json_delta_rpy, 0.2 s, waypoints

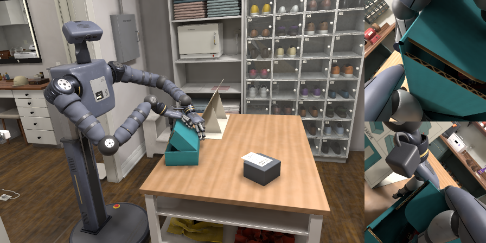R 506 104 959, 17 5 -98, 85 49 17, 92, tips 17 4 127, 19 112 121, 3 110 124, -13 107 121, -27 97 106. L 580 159 898, 12 -16 -98, -76 63 -19, 96, tips 15 12 123, 25 -107 124, 6 -106 125, -10 -40 66, -22 -39 60. Base. Camera 1027 -1155 1523, -35 87 -36, 94 34 -7

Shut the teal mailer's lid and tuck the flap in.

{"right": {"position": {"x": 1.9, "y": 0.7, "z": -2.0}, "rotation": {"roll": -1.5, "pitch": 3.9, "yaw": 0.0}, "grip": 0.80, "thumb": {"thumb_x": 0.2, "thumb_y": 8.1, "thumb_z": 0.9}, "index": {"index_x": 1.1, "index_y": -4.5, "index_z": 2.0}, "middle": {"middle_x": 0.4, "middle_y": -1.2, "middle_z": 0.3}, "ring": {"ring_x": 0.1, "ring_y": 0.1, "ring_z": -0.2}, "little": {"little_x": -0.5, "little_y": 2.0, "little_z": -1.0}}, "left": {"position": {"x": -0.8, "y": -2.0, "z": -2.5}, "rotation": {"roll": 0.3, "pitch": 0.0, "yaw": -0.8}, "thumb": {"thumb_x": 0.1, "thumb_y": 0.4, "thumb_z": -0.2}, "index": {"index_x": 0.4, "index_y": -3.8, "index_z": -1.9}, "middle": {"middle_x": 0.0, "middle_y": 0.4, "middle_z": -0.1}, "ring": {"ring_x": 0.0, "ring_y": 0.0, "ring_z": -0.1}, "little": {"little_x": 0.2, "little_y": 0.1, "little_z": 0.0}}}
